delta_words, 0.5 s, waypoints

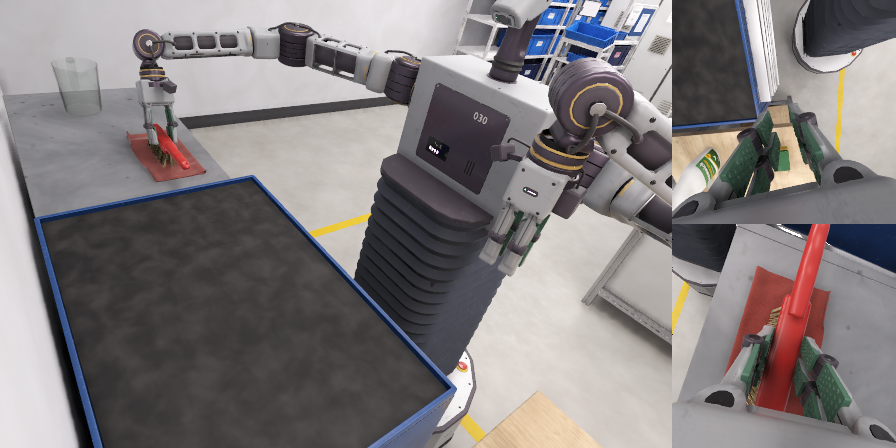R -393 551 1060, 20 91 -35, -81 -5 -58, 37. L 303 345 461, -1 100 0, 68 1 73, 23. Camera 1512, 9 58 81, 99 -16 0

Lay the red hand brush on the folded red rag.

R down 1 tipaway 0 open 26 L right 0 tipaway 0 open 1
